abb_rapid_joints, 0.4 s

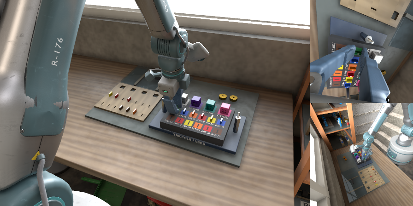R joints 2 31 115 0 21 88, 569 -17 65, 22 0 -97, 97 0 22, 17. Torso joints 145. Base. Camera -29 -254 559, 71 37 -60, 44 -90 -4
MoveAbsJ [1.9,31.0,115.4,0.5,20.6,87.9], vmax, fine, tool0;
g_MoveTo 17.1;
Set_torso [144.6];
Set_base [0.0,0.0,0.0];

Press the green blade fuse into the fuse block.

MoveAbsJ [1.8,33.6,115.5,0.6,18.3,87.8], vmax, fine, tool0;
g_MoveTo 0.4;
Set_torso [143.6];
Set_base [0.1,-0.1,0.0];
